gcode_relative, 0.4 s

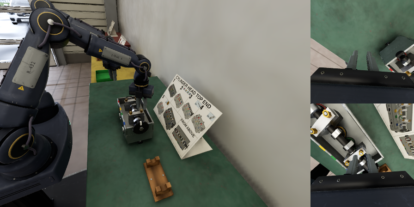R 528 -71 193, 0 0 -100, 75 -66 0, 23. L 472 280 207, 0 0 -100, 49 -87 0, 23. Base. Camera 297 -611 629, 41 71 -58, 88 -46 5

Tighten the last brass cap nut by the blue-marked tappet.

T1 G91 G1 X-20.2 Y-76.0 Z18.5 A0.0 B-0.1 C13.8 S23.2
T2 G91 G1 X-0.1 Y0.0 Z0.0
